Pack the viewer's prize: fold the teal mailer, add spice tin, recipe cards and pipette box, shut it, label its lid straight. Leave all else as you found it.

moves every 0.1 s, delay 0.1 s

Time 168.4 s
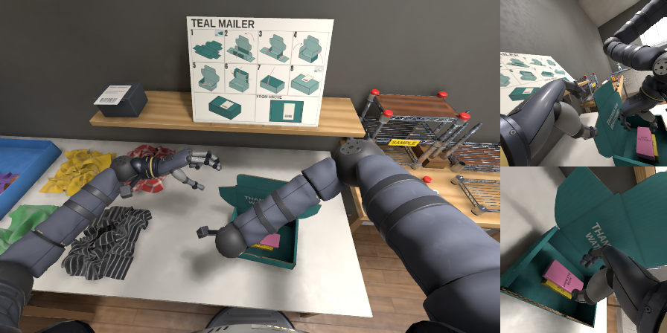C551 R508662313532595497521496598055t515511624i524582625m507582625r490540566l479539560e555580313 L470621336577563494439572467074t515498625i524409625m507409625r490460566l479461560e388608261 E500550

R486500509500496500500 L483500503500496500500 B491500482
R487500508500496501500 L484500502500497500500 B492500485
R488500506501496501500 L486500501500497500500 B493500487
R489499505501497500500e491497500 L487500501500497500500 B495500489
R491500504500497500500e491496500 L489501500500497500500 B496500491
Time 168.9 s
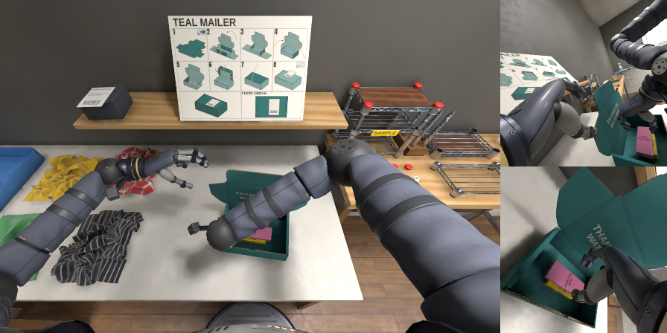C551 R501662318531595500514496599055t515511624i524582625m507582625r490540566l479539560e551579313 L461621338577563500441572462074t515498625i524409625m507409625r490460566l479461560e385606257 E500550

R492500503 L490500500 B497500494
R493500501500498500500 L493500499500498500500
R495500500 L495500498
R497500500500499500500 L496500498500499500500
R498500500 L497500499
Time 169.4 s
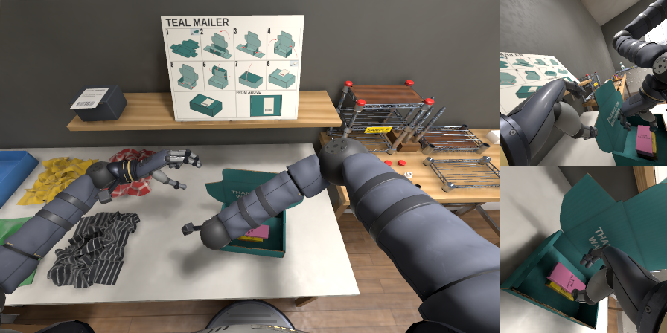C551 R497662319532595501510495599055t515511624i524582625m507582625r490540566l479539560e547578313 L457621337577563503443572460074t515498625i524409625m507409625r490460566l479461560e383605254 E500550

R499500500500499500500 L498500499
hold
R500500499
hold
hold
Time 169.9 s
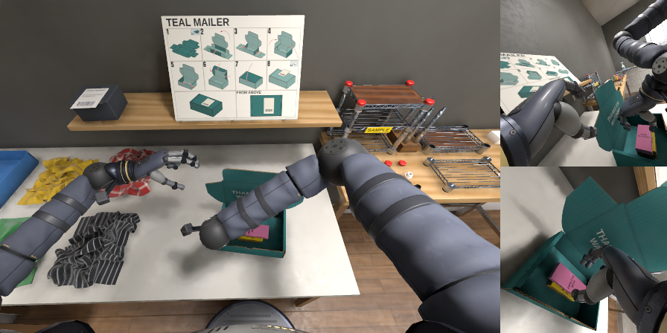C551 R496662319532595501509495599055t515511624i524582625m507582625r490540566l479539560e547578313 L456621337577563504443572460074t515498625i524409625m507409625r490460566l479461560e383605253 E500550

hold
Re505508498
Re514523494
R500500500e520535489
Re520540485
